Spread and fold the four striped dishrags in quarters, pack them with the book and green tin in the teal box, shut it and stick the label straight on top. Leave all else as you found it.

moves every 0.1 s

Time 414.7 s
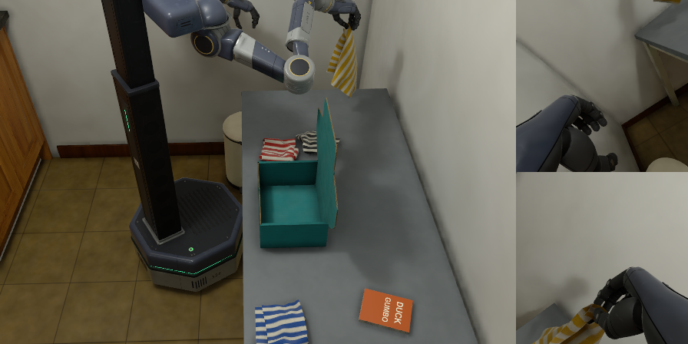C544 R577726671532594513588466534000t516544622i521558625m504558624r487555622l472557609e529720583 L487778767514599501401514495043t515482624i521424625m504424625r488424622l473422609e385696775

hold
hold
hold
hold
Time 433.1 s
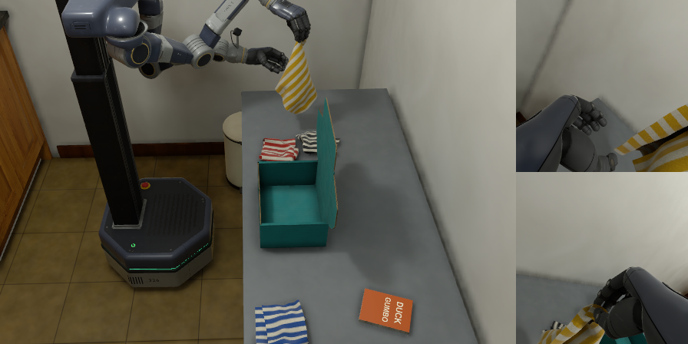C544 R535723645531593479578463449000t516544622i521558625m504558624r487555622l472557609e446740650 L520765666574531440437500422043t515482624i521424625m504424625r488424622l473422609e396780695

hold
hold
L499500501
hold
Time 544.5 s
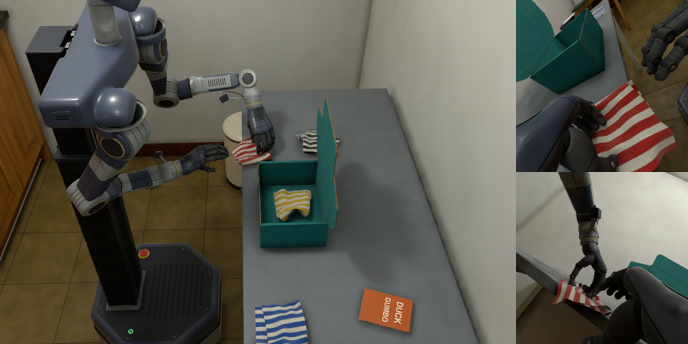C544 R464811590579553531549415519075t515503625i521593626m504593626r487593622l472594607e379770507 L497809607502600497466503594047t516484624i521423625m504423625r487422622l472420609e417773637

R507501505t500508500i500497500m500498499 L496501500
R508501506t500502500m500496500r500497500l500497501 L496501500
R509501507m500497500l500498501 L496501499t501501500
R509501506t500499499i500497499m500497500r500497500l500498501 L496501499
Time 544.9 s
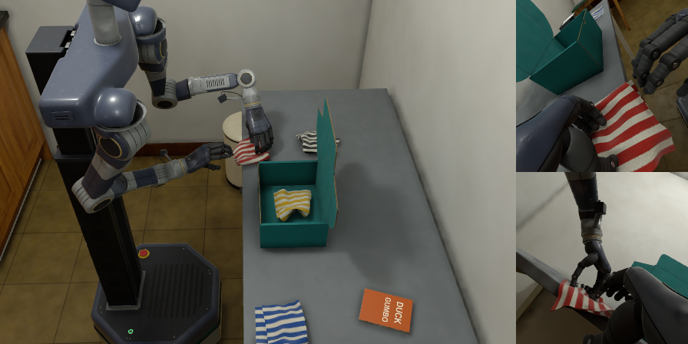C544 R468812593579553531549415519069t515506625i521590626m504589625r487590622l472591609e381771511 L496809607502600497466503594047t516484624i521423625m504423625r487422622l472420609e416773636

R509500506 L497501499
R509500506t500501500i500501500r500497500l500497501e510504504 L497501499t500501501
R509500506t500509500i500497500m500496500e512505502 Lm501499500
R510500505t500503500i500497500m500499500r500497500l500497500e510504503
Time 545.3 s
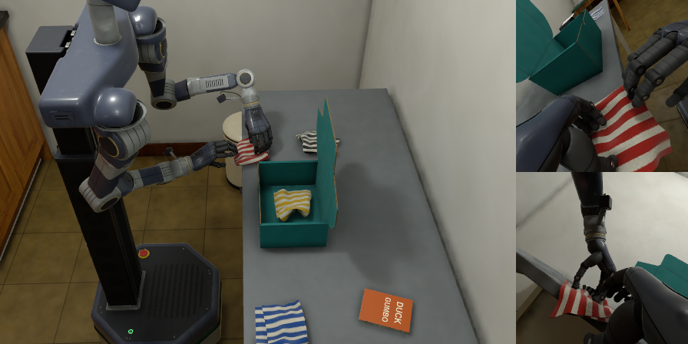C544 R473812595579553531549415519061t515510624i521587625m504586625r487586622l472588610e386772513 L496809607502600497466503594047t515484625i521423625m504422625r487422622l472420609e415773635

R510500505t500507500i500494500m500499500e508502506
R510499505t500499500i500499500r500497500l500498499e507501507
R511499505t500505500i500498500m500498500l500499500e508502506
R511499505t500501500i500497500m500497500r500497500l500497500e509503505
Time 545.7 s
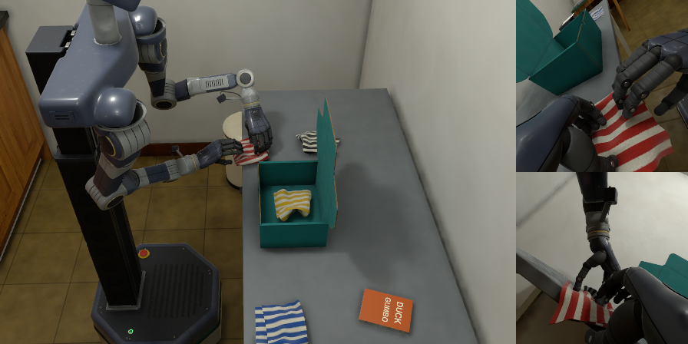C544 R478812598579553531549415519056t515514624i521584625m504585625r487583622l472585609e389773516 L495809607502600497466503594047t515484625i521423625m505422625r487422622l472420609e415773635

R510499504t500499500i500499500m500499500l500498500e507502505
R509498503t500504500i500497500m500498500r500495500l500495500e505500505 Lt502501499
R506496502t500502500i500497500m500497500r500497500l500497500e503500504
R504495501t500511500i500488500m500488500r500490500l500491500e501500502
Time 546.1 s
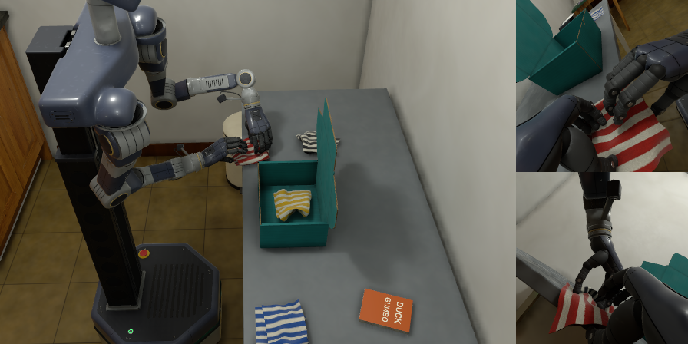C544 R481811600579553531549415519049t515516624i521580625m504582625r487579622l472580609e392773518 L496809607501600497466503594047t515484624i521423625m505422625r487422622l472420609e415773635

R502495501t500511500i500488500m500488500r500488500l500488500e501501499 Lm499501500
R501495500t500510500i500488500m500488500r500488500l500489500e501501497
R500496499t500501500i500499500m500499500r500496500l500496500e501501498
Rt500506498i500496499m500498499r500496500l500497500
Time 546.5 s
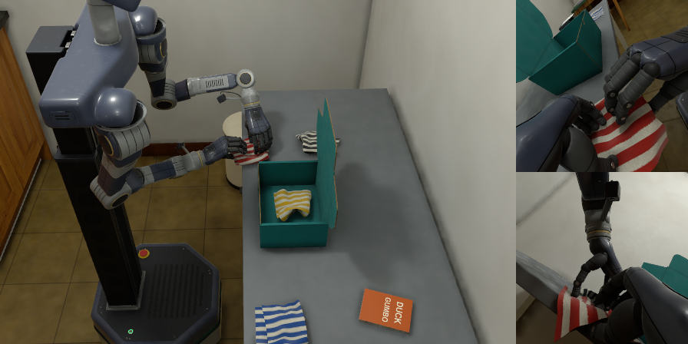C544 R482809600579553531549415519029t515525624i521569625m504571625r487567622l472569609e392774517 L496809607501600497466503594047t515484624i521423625m504422625r487422622l472420609e415773635

Rt500501500i500499500m500498500 Lt501501501
Rt500504499i500496500m500497500r500497500l500496500
Rt500500501i500499501r500497500
Rt500503500i500495500m500495500r500496500l500495500
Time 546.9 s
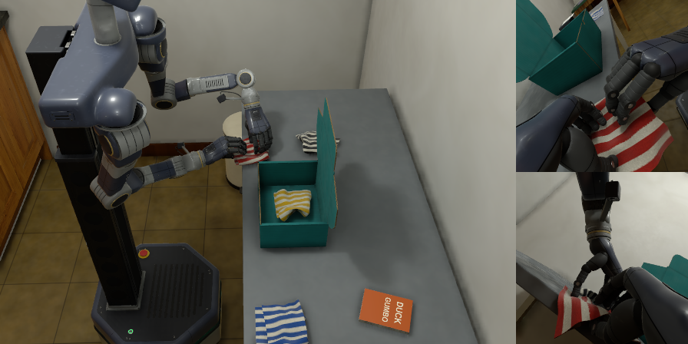C544 R482809600579553531549415519023t515529624i521565626m504568625r487563622l472565609e392774517 L496809607501600497466503594047t515484625i521423625m504423625r487422622l472420609e415773635

Ri500495500l500497500
Rt500504500i500495500m500495500
Rm500495500 Lt501500500
Rt500501500m500499500r500499500l500499500
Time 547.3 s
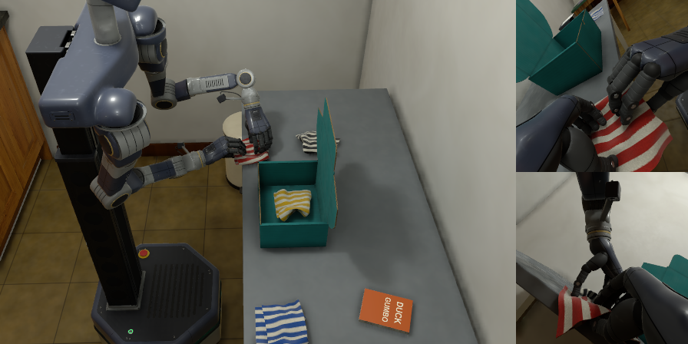C544 R482809600579553531549415519013t515532624i521560626m504561625r487560622l472562609e392774517 L496809607501600497466503594047t515484624i521423625m504423625r487422622l472420609e415773635

Rt500506499i500495499m500498500r500495500l500495500
Rt501512496i500492497m500497498r500494500l500494500
Rt501516495i500490497m500495498
Lt501501500
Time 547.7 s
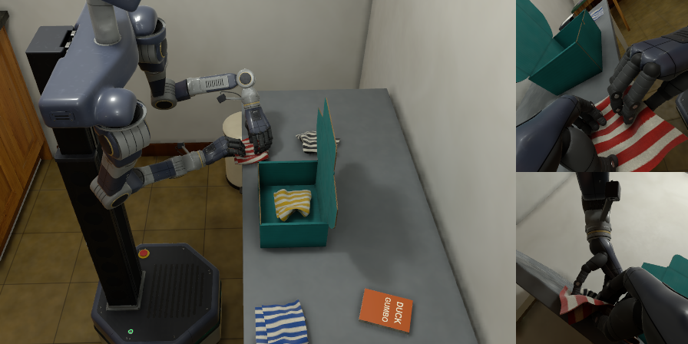C544 R482809600579553531549415519002t515540622i521555625m504558624r487555622l472556609e392774517 L495809607501600497466503594047t515484624i521423625m504423625r487422622l472420609e415773635

hold
Ri499493498m500498500r500498500l501499500
Rt501511496i499492497l500498500
Rm500497499
Ri499491497m500497499r500498500
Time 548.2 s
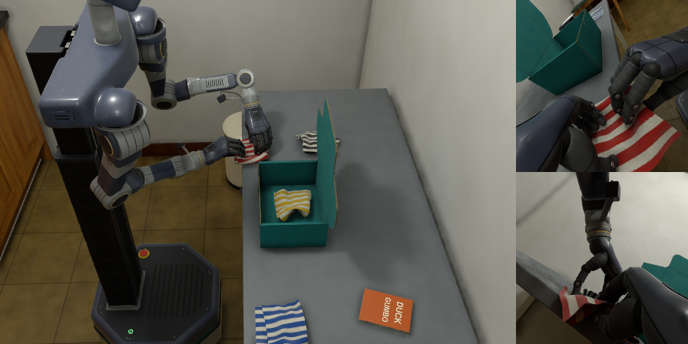C544 R482809600579553531549415519001t515540623i521555625m504556624r487553622l472554609e392774517 L496809607501600497466503594047t515484624i521423625m504423625r487422622l472420609e415773635

Rt501512496
Rl501499500
hold
Rm500497499r500499499
Rl500499500 L499497500
Rt502513495 L500494500
R498499499i500490496 L501490501
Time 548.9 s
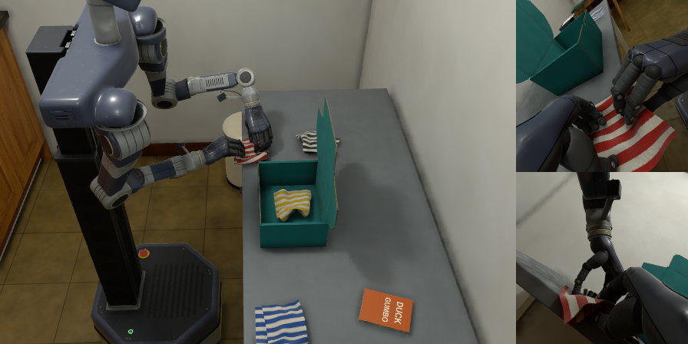C544 R482809600579553531549415519001t515540623i521555625m504556624r487551621l473553609e392774517 L496808607501600497466503594047t516485624i521423625m504423625r487422622l472420609e415773636

R498498498 L502486501t499500500
R499497498 L503485502
R499497498 L504484503
R499493497500498501500 L507483505500499500500
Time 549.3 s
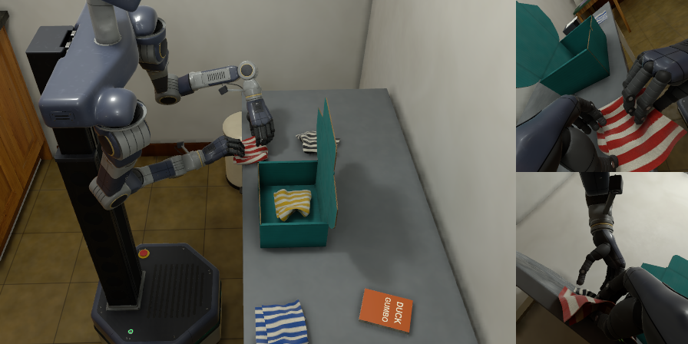C544 R482808600579553531549415520001t516540623i522555625m504556624r487551621l473553609e391774517 L498801609501600497466503594047t515485624i521423625m504423625r487422622l472420609e418771639

R499488496500495501500 L509483507
R500482494499491501500 L511483508500499500500
R501476492499488501500 L514482510500498500500
R502471490500485501500 L516483511500497500500
